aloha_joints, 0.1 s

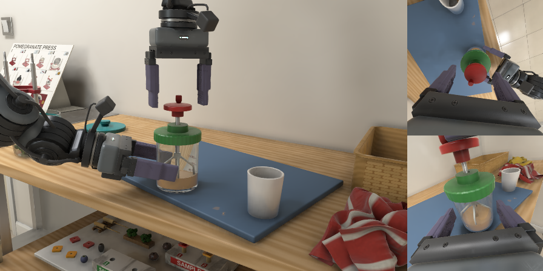R joints -13 -5 -26 50 -26 27 150, 269 120 58, 60 77 -23, 79 -62 0, 94. L joints 61 33 -108 112 -66 -35 -40, 282 136 181, 1 0 -100, -43 -90 0, 84. Torso joints 727. Base. Camera 724 -308 275, -63 74 -25, 75 66 3
[1.061, 0.581, -1.885, 1.956, -1.153, -0.619, -0.706, 0.90, -0.222, -0.088, -0.459, 0.870, -0.460, 0.475, 2.614, 1.00, 0.727, 0.000, 0.000, 0.000]

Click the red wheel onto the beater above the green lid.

[1.129, 0.653, -1.853, 2.029, -1.215, -0.560, -0.693, 0.90, -0.332, -0.013, -0.453, 1.048, -0.468, 0.439, 2.646, 1.00, 0.727, 0.000, 0.000, 0.000]
